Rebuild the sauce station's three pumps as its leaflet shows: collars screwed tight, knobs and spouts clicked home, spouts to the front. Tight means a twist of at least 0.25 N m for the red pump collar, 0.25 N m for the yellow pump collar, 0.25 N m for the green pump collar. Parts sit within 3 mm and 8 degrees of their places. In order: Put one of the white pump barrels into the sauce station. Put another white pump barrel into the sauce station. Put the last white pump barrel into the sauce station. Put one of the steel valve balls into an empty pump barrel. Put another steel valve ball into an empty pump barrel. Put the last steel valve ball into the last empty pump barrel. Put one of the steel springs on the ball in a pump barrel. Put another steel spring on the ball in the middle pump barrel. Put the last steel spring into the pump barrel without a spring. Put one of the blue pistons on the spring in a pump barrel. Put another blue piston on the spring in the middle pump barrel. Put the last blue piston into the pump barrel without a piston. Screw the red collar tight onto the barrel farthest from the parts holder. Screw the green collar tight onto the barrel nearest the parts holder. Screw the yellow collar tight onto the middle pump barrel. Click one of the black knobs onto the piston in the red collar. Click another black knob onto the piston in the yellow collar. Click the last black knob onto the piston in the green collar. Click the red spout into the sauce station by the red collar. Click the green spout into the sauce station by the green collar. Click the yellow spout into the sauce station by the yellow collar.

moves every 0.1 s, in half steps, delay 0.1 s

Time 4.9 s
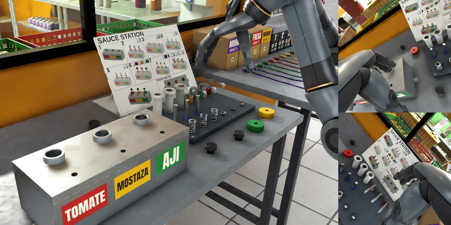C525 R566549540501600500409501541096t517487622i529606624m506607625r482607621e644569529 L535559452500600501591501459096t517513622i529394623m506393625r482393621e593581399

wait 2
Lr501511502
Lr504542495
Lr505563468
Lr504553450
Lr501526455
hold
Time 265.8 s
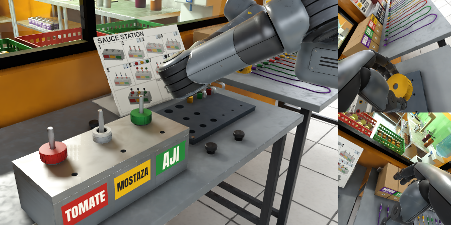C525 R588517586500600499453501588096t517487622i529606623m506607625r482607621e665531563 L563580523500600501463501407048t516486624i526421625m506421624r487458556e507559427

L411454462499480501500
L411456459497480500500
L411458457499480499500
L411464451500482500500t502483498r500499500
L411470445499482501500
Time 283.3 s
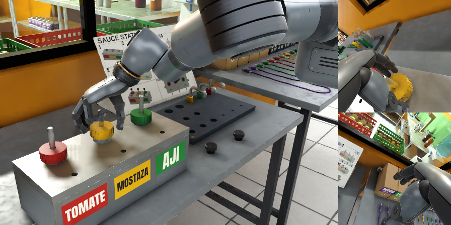C525 R588517586501600499453501588096t517487622i529606623m506607625r482607621e665531563 L460594432500600501599500511066t517495624i527412625m506412625r487460566e520515354

Lt500496500i500505500m500505500
Lt500496500i500505500m500505500
Lt500496500i500505500m500505500
Lt500496500i500501500m500505500
Lt500496500i500499500m500499500
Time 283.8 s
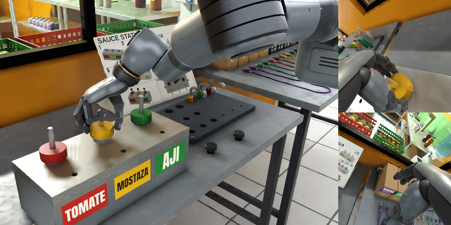C525 R588517586501600499453501588096t517487622i529606623m506607625r482607621e665531563 L460594432500600501599500511053t517489624i527419625m506419625r487460566e520515354

Lt500496500m500499500
Lt500501500i500501500m500501500
Lt500496500i500504500m500506499
Lt500489499i499507500m500508499r500500497
Lt501485498i499509499m500509498
Lr500500497
Lt501484498i499509499m500510498r500500497e506524491
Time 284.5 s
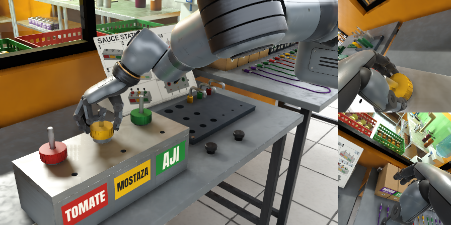C525 R587517586501600499453501588096t517487622i529606623m506607625r482607621e665531563 L460594432500600501599500511049t517485624i527420625m506420625r487459564e520515354

Lr500500497e510544487
Le513558487
Lr500500497e514564489
Le518570490
Le521580496
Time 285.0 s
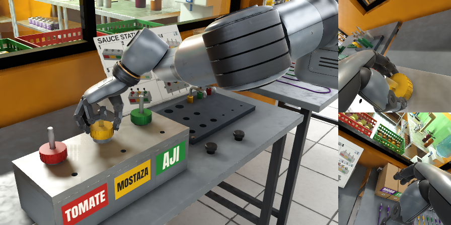C525 R588517586501600500453501588096t517487622i529606623m506607625r482607621e665531563 L460594432500600501599500511048t517485624i527420625m506421625r487459560e522526352

L501500499r500499498e524582501
Le524582507
Le527584513
L501500499r500499499e527580518
L501500499500510500500e533568515
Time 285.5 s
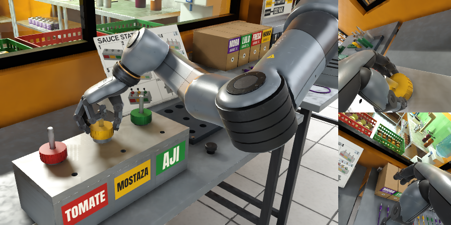C525 R588517586501600499453501588096t517487622i529606623m506607625r482607621e665531563 L460594432500600501599500510048t517485624i527420625m506421625r487459557e529548353

L501500499499532501500e533530496
L501502496499560501500
L501502496499588499500
L500502497500604497500
L501502499501604499500
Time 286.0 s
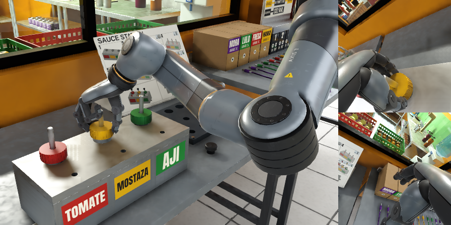C525 R588517586500600499453501588096t517487622i529606623m506607625r482607621e665531563 L460594432500600501595500469048t518485624i527420625m506421625r486458557e536551349

R499500499 L501502499503598500500
L501502499500594500500
L501502499499594499500
L500502497500600497500
L500500497500608497500
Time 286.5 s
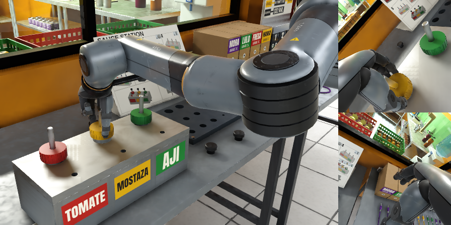C525 R588517586500600499453501588096t517487622i529606623m506607625r482607621e665531563 L460594431500600500533500406048t517485624i527420625m506420625r486458557e531537347

L501500499501612499500
L501500499500614497500
L501500499499614499500
R503500500 L501500501499614499500
L501500501499598499500e447486571
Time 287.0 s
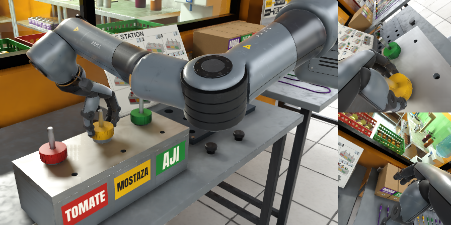C525 R587517586501600500453501588096t517487622i529606623m506607625r482607621e665531563 L460594432501600500436501423048t516485624i527420625m506420625r486458557e513544366

L503500500499574499500e459460544
L501500499499546501500
Le490486510
R501498499 L501500499500504500500
hold
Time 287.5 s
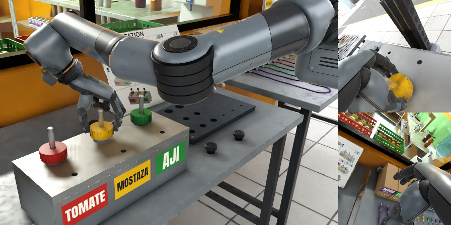C525 R588517586501600499453501588096t517487622i529606623m506607625r482607621e665531563 L460594432501600499404500472048t517486624i526421625m506422625r486458557e504539377

L501500499t501484497i500507499m500507498r500499500
Lt501493499i500503499m500504499
L501500499500498500500t500500501i500499500m500500501r500501500e499490496
Lt500501500m500499500r500501500e499486496
L501498499500498500500t500501500i500498500m500498500
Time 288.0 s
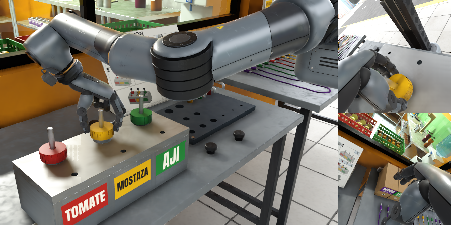C525 R588517586501600499453501588096t517487622i529606623m506607625r482607621e665531563 L460594432501600499404501472051t516488624i527420624m506421625r486458557e504538377

L501500499500484500500t500501499i500498500m500498499e503488489
L500500500500464500500t500502500i500496500m500496500
L501500499500436500500t501507500i501493500m500492500r500501504
L501498499500408500500t501506500r500502506
L500498497501392501500r500501508
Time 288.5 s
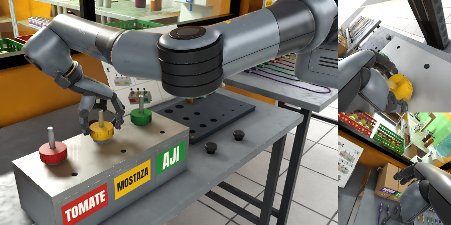C525 R588517586501600499453501588096t517487622i529606623m506607625r482607621e665531563 L460595432501600499420500440062t517493624i527414625m506414625r487459559e506535371

L499498499501388501500t500501500
L501498501501386501500r500500504
L501498504501386501500
L503498503503408500500
L503500503504438501500r500500501
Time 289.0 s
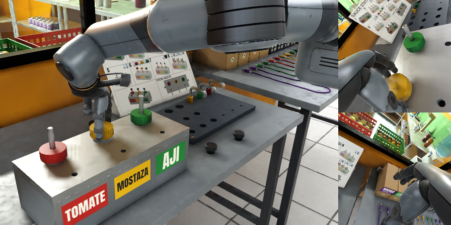C525 R588517586501600499452501588096t517487622i529606623m506607625r482607621e665531563 L460594431502600499512499401067t517495624i527412624m506412625r487460566e520514354

L499502501501458501500
L497502500499464501500
L499500499500464503500
L500500500501464501500
L501498501501464501500
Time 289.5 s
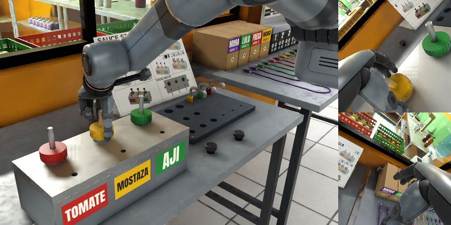C525 R588517586501600500453501588096t517487622i529606623m506607625r482607621e665531563 L460594431501600501550500413067t517495624i527412624m506412625r487460567e523499356

L501500501500464500500
L501500501501466499500
L499500501501466501500
L499500501501464501500
L499500501501464501500
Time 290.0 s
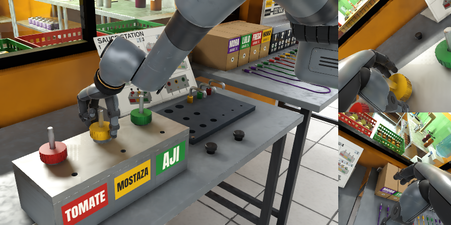C525 R588517586501600499453501588096t517487622i529606623m506607625r482607621e665531563 L460595431501600501575500434067t517495624i527412624m506412625r487460567e524495357

L500498500501462501500
L500498500501438501500
L500500500500410500500
L501500501500412500500
L503500500500432500500
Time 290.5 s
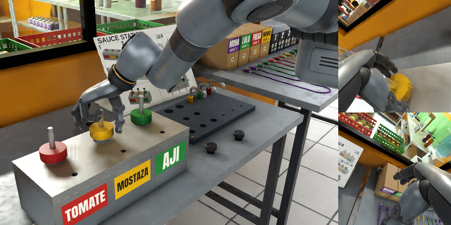C525 R588517586500600499453501588096t517487622i529606623m506607625r482607621e665531563 L460594432500600502599501486067t517495624i527412624m506412625r487460567e523503355

L501500499500460500500
hold
hold
hold
hold
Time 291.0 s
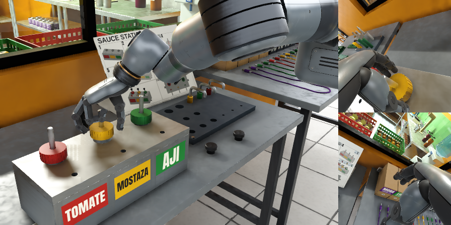C525 R588517586500600499453501588096t517487622i529606623m506607625r482607621e665531563 L460594432499600501599501511067t517495624i527412624m506412625r487460567e520516354

L500502500
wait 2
Lt500499500i500503500m500502500
Lt500496500i499506500m500505500
hold
Lt500496500i499505500m500505500
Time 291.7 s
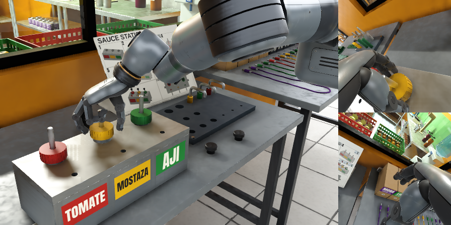C525 R588517586500600499453501588096t517487622i529606623m506607625r482607621e665531563 L461595432499600501599501510061t517493624i527416624m506415625r487460567e520516354

Lt500496500i500505500m500505500
Lt500496500i500501500m500505500
Lt500496500m500505500
L501500499t500496500i500499500m500499500
Lt500496500m500499500
L501500499500498500500t500499500i500502500m500502499
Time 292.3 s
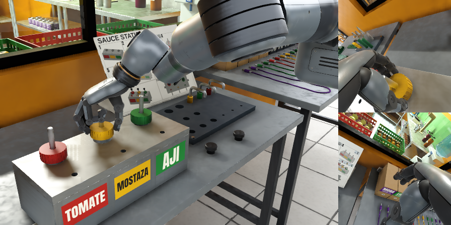C525 R588517586501600499453501588096t517487622i529606623m506607625r482607621e665531563 L460595432499600501599501510052t517488624i527418624m506420625r487460567e520516354

L500500500t500494499i500505500m500507499r500500498
Lt500488498i499509499m500510498r500500497
Lt501485498
Lt501484498i499509499m500510498r500500497e501508499
Lr500500497e506528494
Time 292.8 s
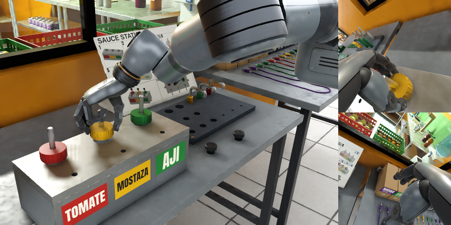C525 R588517586501600499453501588096t517487622i529606623m506607625r482607621e665531563 L460595432499600501599501511049t517486623i527420624m506421624r487460564e520516354

Le511548489
Lr500500497e515562487
Le518574490
Le520576494
Lt502484498r500499497e521576498
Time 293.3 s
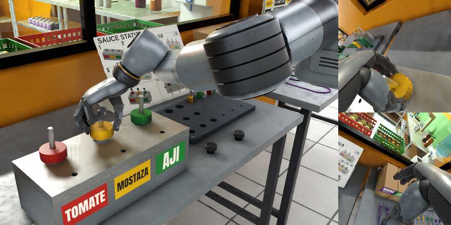C525 R588517586501600499453501588096t517487622i529606623m506607625r482607621e665531563 L460595432499600501599501511049t516486623i527420624m506421624r487460560e523529351

L501500499e524580504
Le528588511
Le528584517
L501500499500502500500r500499499e530578521
L501500499499518499500e533554510
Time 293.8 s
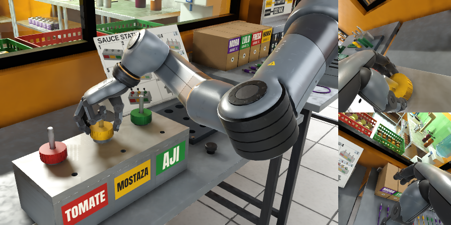C525 R588517586501600499453501588096t517487622i529606623m506607625r482607621e665531563 L460595432499600502599501511049t517486623i527420624m506421624r487459557e530551353

L501500499499542499500
L501502499500574500500
L501502499500598500500
L503502500500604500500
L503502500500600500500
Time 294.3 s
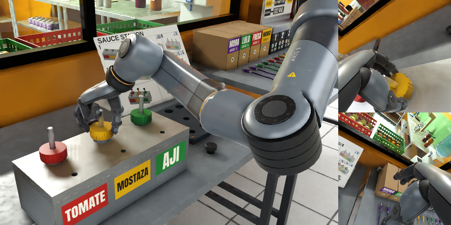C525 R588517586500600499453501588096t517487622i529606623m506607625r482607621e665531563 L460595432500600501596500471049t518485624i527420624m506421624r486458556e537551349

L503502500501596499500e477442492
L503502500500596497500
L503500500500596497500
L501500499501602499500
L503500500501610499500
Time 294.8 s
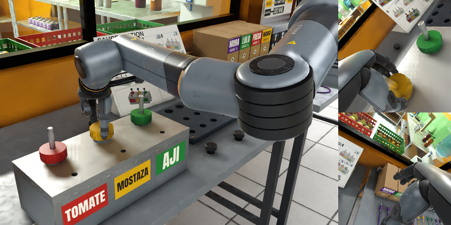C525 R588517586500600499453501588096t517487622i529606623m506607625r482607621e665531563 L460595431501600500535500406049t517485624i527420624m506421624r486458556e530539348

L504500499500614497500
L504500499499614499500
L504500499499614499500
L504500499499610499500e440498581
L503500500499590499500e452474560
